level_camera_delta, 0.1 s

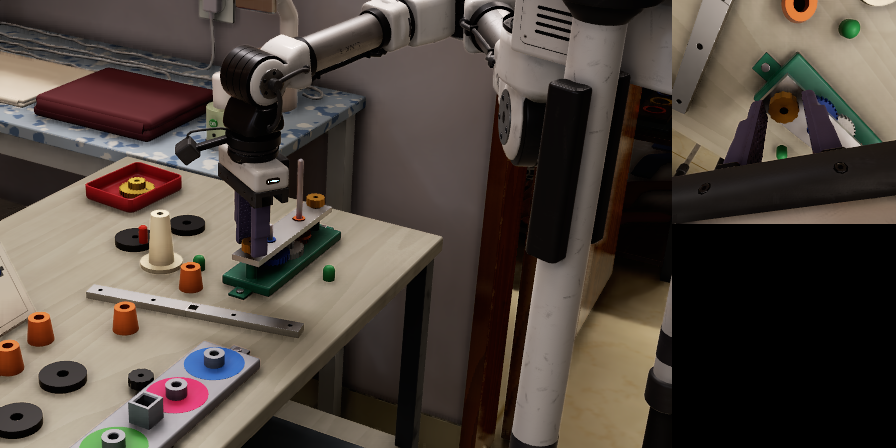R -85 647 1313, -1 100 0, -50 -1 87, 34. Base. Camera 716, 2 43 90, 100 -4 0

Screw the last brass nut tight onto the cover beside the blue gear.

R500500500500446500500
